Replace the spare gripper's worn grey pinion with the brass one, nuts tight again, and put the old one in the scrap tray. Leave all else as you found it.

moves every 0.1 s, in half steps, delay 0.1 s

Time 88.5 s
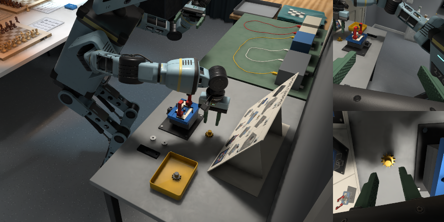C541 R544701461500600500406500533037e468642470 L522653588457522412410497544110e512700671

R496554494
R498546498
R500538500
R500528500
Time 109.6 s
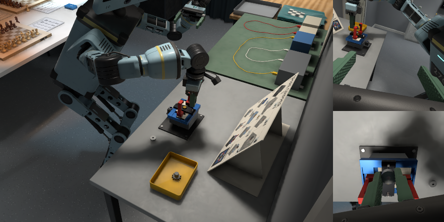C541 R526688474500600500473500404023e451636460 L522653587457522412410497544110e512700671

R500526500
R500520500
R500516500
R500512500
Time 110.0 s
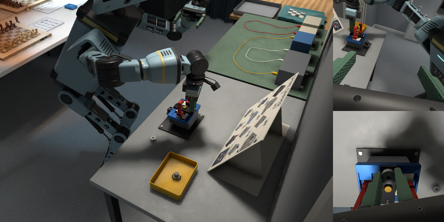C541 R526693474500600500473500404023e451638459 L522653587457522412410497544110e512700671

R500506500
hold
hold
R500504498500546500500
R500504498500592500500e500494502
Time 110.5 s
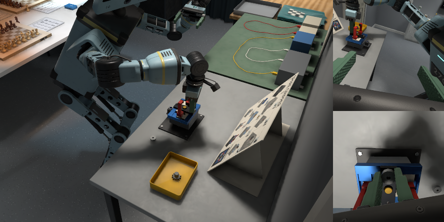C541 R526694474500600500469500405023e451638459 L522653588457522412410497544110e512700671

R500504498500610500500
R500504500500614500500e498494502
R500504500500614500500
R500504500500612500500
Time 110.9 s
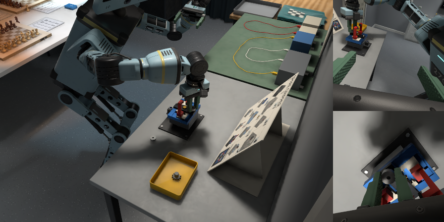C541 R526694474500600500410500457023e451637460 L522653588457522412410497544110e512700671

R500504500500612500500e502490504
R500504500500614500500
R500504500500614500500
R500504500500614500500e500490504
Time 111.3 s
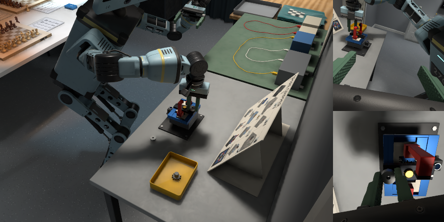C541 R526694474500600500407500538023e450634461 L522653587457522412410497544110e512700671

R500502500500614500500
R500502500500614500500
R502502500500614500500e502490506
R502502500500612500500
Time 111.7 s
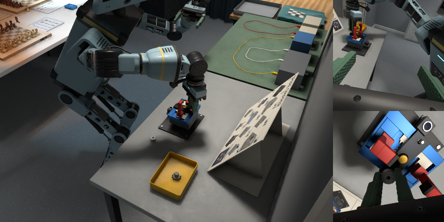C541 R526694474500600500467500594023e450631462 L522653588457522412410497544110e512700671

R502502500500612500500
R502502500500612500500
R502502500500610500500
R502502500500612500500e501486510
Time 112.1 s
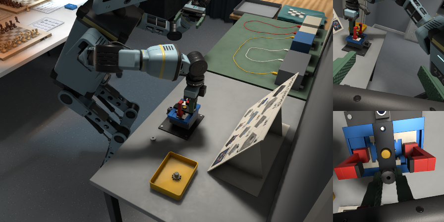C541 R526694474500600500548500588023e450628464 L522653588457522412410497544110e512700671

R502502500500612498500
R502502500500612498500
R502502500500612500500
R502502500502612500500
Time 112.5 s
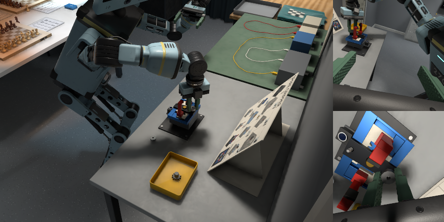C541 R526694474500600500597500523023e451624467 L522653588457522412410497544110e512700671

R504502500500612498500e503482514
R504502500500612500500
R504502500500612498500
R504502500500604498500
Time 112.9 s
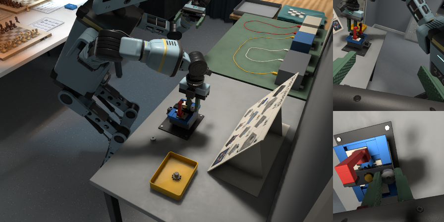C541 R526694474500600500582500443023e452619471 L522653587457522412410497544110e512700671

R504502498500566498500
R502502500500516500515e500504496
R502502500500456500507e492536465
R502502498500410500500e487552453
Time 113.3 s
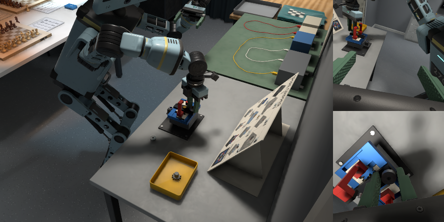C541 R526694474499600500559500419036e453616474 L522653588457522412410497544110e512700671

R500500496500392500500
R500498500500388500500
R500500502500388500500
R498502500500390500500
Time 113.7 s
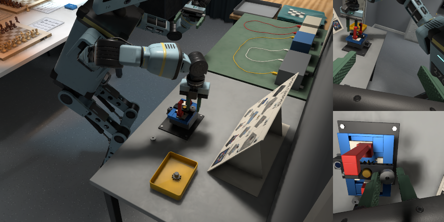C541 R526694474500600500599500486030e451624467 L522653588457522412410497544110e512700671

R498500500500390500500e495522484
R500498500500388500500
R500500500500388500500
R500502500500388500500
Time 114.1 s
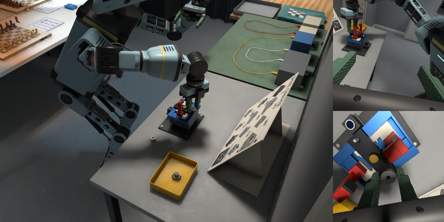C541 R526694474500600500577500564030e451629464 L522653587457522412410497544110e512700671

R500502500500386500500e499520490
R500500500500388500500
R500500500500392500500
R500498500500392500500
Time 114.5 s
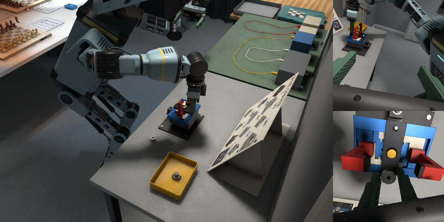C541 R526694474500600500504500600030e451632462 L522653587457522412410497544110e512700671

R500500500500392500500
R500500500500390500500
R500500500500388500500
R500500500500388500500
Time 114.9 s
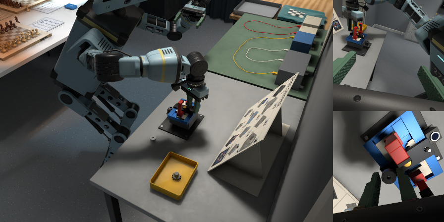C541 R526694474500600500430500572030e450634461 L522653587457522412410497544110e512700671

R500500500500388500500e500514494
R500500500500388500500
R500500500500388500500
R500500500500388500500
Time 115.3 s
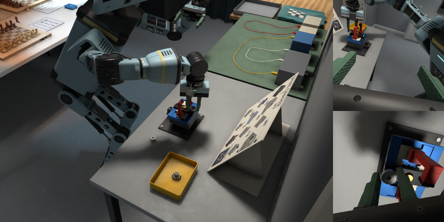C541 R526694474500600500400500496030e450636460 L522653587457522412410497544110e512700671

R500500500500388500500e502512496
R500500500500388500500
R500500500500388500500
R498500500500392502500e502514496
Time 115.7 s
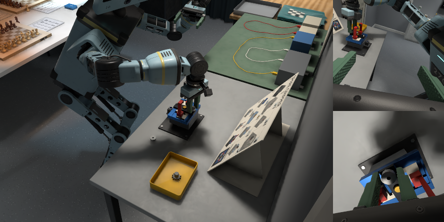C541 R526694474500600500436500423030e451638459 L522653587457522412410497544110e512700671

R500500500500430500500
R500500500500474500500
hold
R500500500500500500488
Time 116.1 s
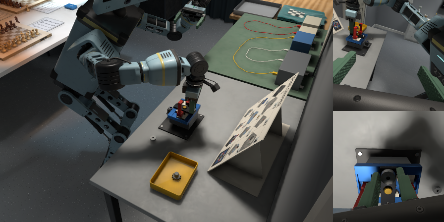C541 R526694474500600500473500404030e451640459 L522653587457522412410497544110e512700671

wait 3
R500500500500500500492
hold
hold
R500500500500548500500
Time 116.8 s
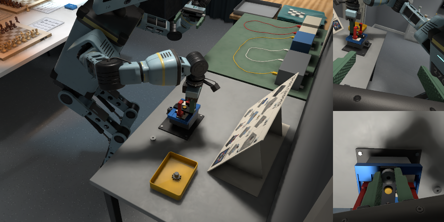C541 R526694474500600500473500404023e451640459 L522653587457522412410497544110e512700671

R500500500500594500500
R500500500500610500500
R500500500500610500500e500494502
R500500500500610500500
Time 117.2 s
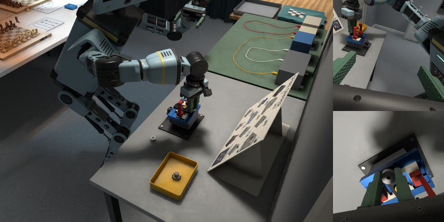C541 R526694474500600500420500440023e451638459 L522653587457522412410497544110e512700671

R500500500500612500500
R500500500500614500500
R500500500500612500500e500490504
R500500500500612500500
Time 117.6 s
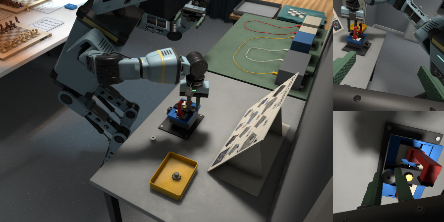C541 R526694474500600500402500519023e450636460 L522653587457522412410497544110e512700671

R500500500500612500500
R502500500500612500500e502492504
R502500500500612500500
R502500500500612500500
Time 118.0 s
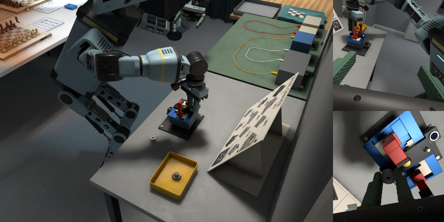C541 R526694474500600500439500580023e450634461 L522653588457522412410497544110e512700671

R502500500500612500500
R502500500500612500500e500490506
R502500500500612500500
R502500500500612498500
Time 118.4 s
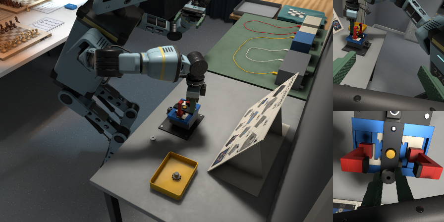C541 R526694474500600500528500596023e450631463 L522653587457522412410497544110e512700671

R502500498500612498500
R502500498500612500500e499486508
R502500498500612500500
R502498500500612498500
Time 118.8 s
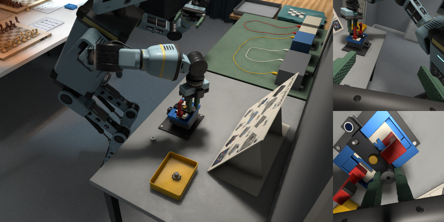C541 R526694474500600500590500543023e451627465 L522653588457522412410497544110e512700671

R502498500500612498500
R502498498500612500500
R502498498500612500500e503482514
R502498498500612498500
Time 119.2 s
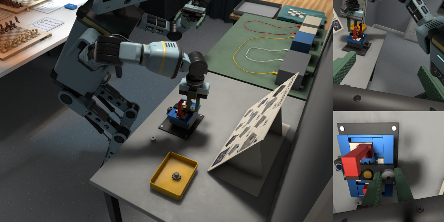C541 R526694474499600500592500462023e451622468 L522653588457522412410497544110e512700671

R502498500500604498500
R502498500500566498500
R502498500500518500515
R502498498500458500507
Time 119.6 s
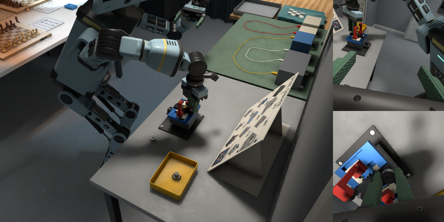C541 R526694474500600500554500416023e452619471 L522653587457522412410497544110e512700671

R500500500500410500500e493522479
R498502500500390500500
R500502500500388500500
R500500500500388500500
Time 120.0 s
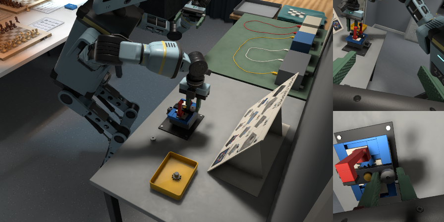C541 R526694474500600500594500466030e451622468 L522653587457522412410497544110e512700671

R500500500500388500500e495524484
R500500500500388498500
R500502498500390500500
R500500500500388500500
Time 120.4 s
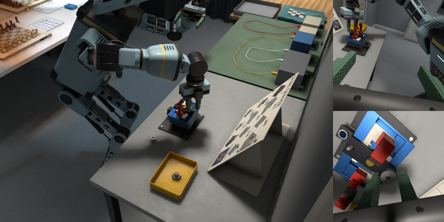C541 R526694474500600500588500547030e451627465 L522653587457522412410497544110e512701671

R500500502500388500500
R500500500500388500500e497520488
R500500500500388500500
R500502498500388500500
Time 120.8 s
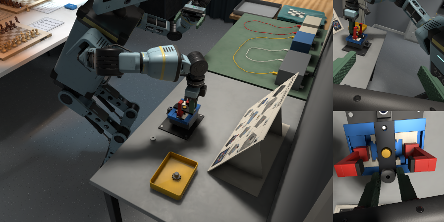C541 R526694474500600500525500597030e451630463 L522653588457522412410497544110e512700671

R500502500500388500500
R498500500500388500500e499520490
R498500500500388500500
R500502500500388500500
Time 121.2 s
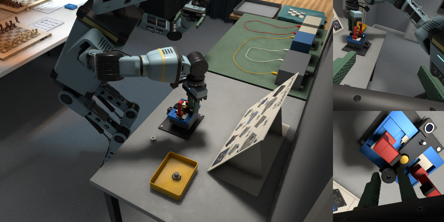C541 R526694474500600500445500583030e451634461 L522653588457522412410497544110e512700671

R502500502500388500500
R500500500500388500500
R500500500500388500500
R500500500502390500500e500516494
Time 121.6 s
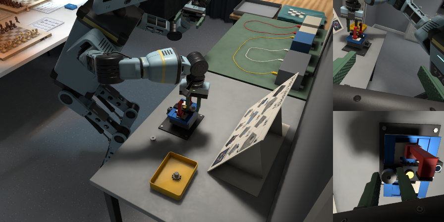C541 R526694474500600500401500514030e451636460 L522653588457522412410497544110e512700671

R500500500502390500500
R500500498500388500500
R500500500498388500500
R498502502500388500500e498514494
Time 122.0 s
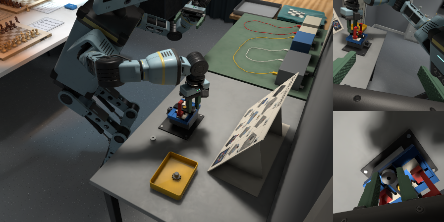C541 R526694473500600500423500437030e451638459 L522653587457522412410497544110e512700671

R500500502500394500500
R500500498500434500500
R500500500500476500500
R500500500
